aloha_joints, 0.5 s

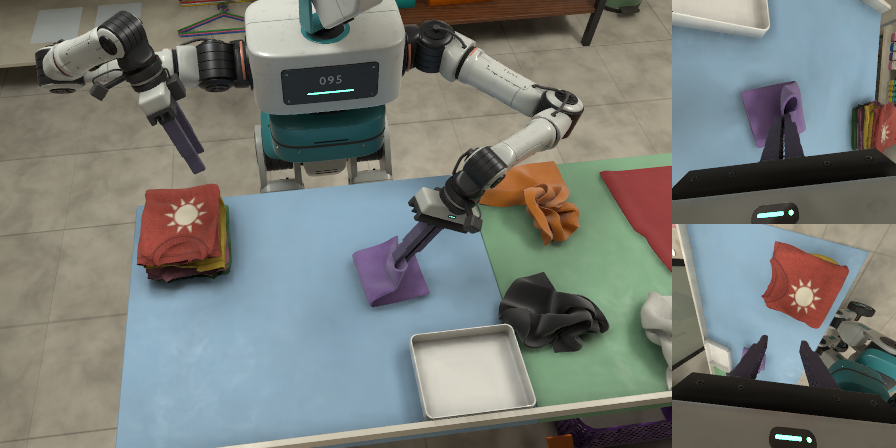R joints 145 79 -96 120 -53 101 -45, 320 -280 241, 25 30 -92, -95 -9 -29, 60. L joints 82 48 -70 102 -78 75 -123, 485 98 69, 9 -54 -84, 4 -84 54, 4. Torso joints 211. Base. Camera 1165 -114 1115, -60 7 -80, 13 99 -1
[1.423, 0.831, -1.216, 1.784, -1.360, 1.315, -2.142, 0.03, 2.530, 1.375, -1.669, 2.099, -0.923, 1.762, -0.786, 0.47, 0.211, 0.000, 0.000, 0.000]

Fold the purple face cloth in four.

[1.241, 0.973, -1.161, 1.801, -1.266, 1.156, -2.359, 0.00, 2.530, 1.376, -1.669, 2.099, -0.924, 1.762, -0.787, 0.47, 0.211, 0.000, 0.000, 0.000]
